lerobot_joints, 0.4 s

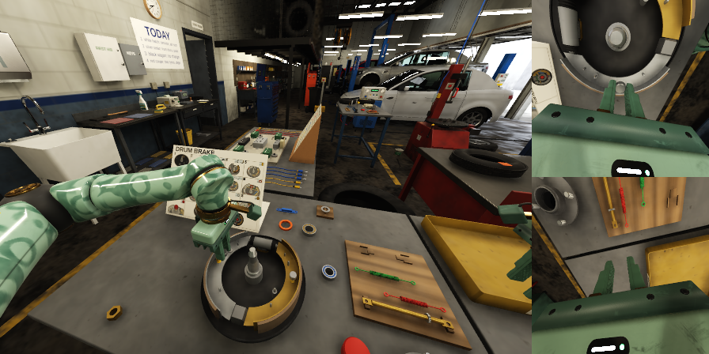R joints 128 69 -118 105 -114 109 -91, 444 -393 1064, 0 -1 -100, 100 -1 0, 24. L joints 89 49 -78 122 -133 120 117, 404 195 1014, 0 -1 -100, -100 7 0, 17. Torso joints 334. Base. Head 14 31. Camera 155 22 1395, 83 21 -51, 25 -97 0
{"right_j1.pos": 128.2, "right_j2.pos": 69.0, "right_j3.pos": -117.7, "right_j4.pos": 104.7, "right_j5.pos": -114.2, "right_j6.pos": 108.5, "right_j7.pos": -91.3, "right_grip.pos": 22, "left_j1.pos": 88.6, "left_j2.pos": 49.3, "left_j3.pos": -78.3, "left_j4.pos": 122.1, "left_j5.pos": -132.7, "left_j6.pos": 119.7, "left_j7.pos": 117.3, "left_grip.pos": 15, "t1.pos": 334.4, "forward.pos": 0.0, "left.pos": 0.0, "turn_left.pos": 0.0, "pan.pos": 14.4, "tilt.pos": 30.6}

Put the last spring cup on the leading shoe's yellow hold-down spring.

{"right_j1.pos": 128.3, "right_j2.pos": 69.0, "right_j3.pos": -117.8, "right_j4.pos": 104.8, "right_j5.pos": -114.3, "right_j6.pos": 108.6, "right_j7.pos": -91.2, "right_grip.pos": 22, "left_j1.pos": 84.6, "left_j2.pos": 53.4, "left_j3.pos": -79.3, "left_j4.pos": 118.8, "left_j5.pos": -134.7, "left_j6.pos": 115.1, "left_j7.pos": 115.6, "left_grip.pos": 9, "t1.pos": 334.4, "forward.pos": 0.0, "left.pos": 0.1, "turn_left.pos": 0.0, "pan.pos": 14.4, "tilt.pos": 30.6}
